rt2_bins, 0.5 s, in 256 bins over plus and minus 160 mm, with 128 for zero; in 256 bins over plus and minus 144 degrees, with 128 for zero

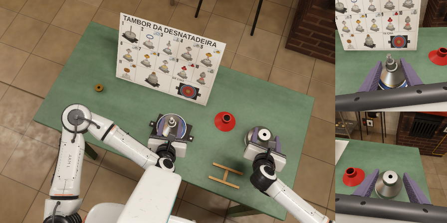R 507 -338 126, 75 -15 -64, -20 -98 0, 70. L 481 17 125, 81 5 -59, 7 -100 0, 53. Camera 118 -45 1210, 35 7 -93, 22 -98 0

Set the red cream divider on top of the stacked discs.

0 128 128 128 128 128 128 116 118 127 144 128 128 128 143
